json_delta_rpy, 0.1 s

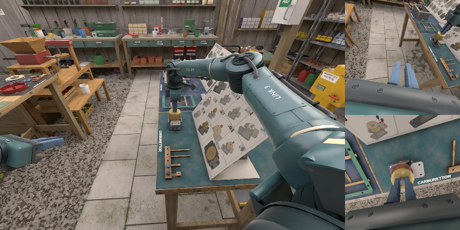R 612 -338 105, 0 0 -100, -89 46 0, 12. L 531 127 193, 58 -58 -57, -71 -71 0, 12. Base. Camera 105 -42 515, 69 -39 -61, -49 -87 0

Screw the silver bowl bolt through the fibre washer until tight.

{"right": {"position": {"x": 0.3, "y": 0.1, "z": -0.2}, "rotation": {"roll": -0.2, "pitch": -0.4, "yaw": -11.0}, "grip": 0.00}}
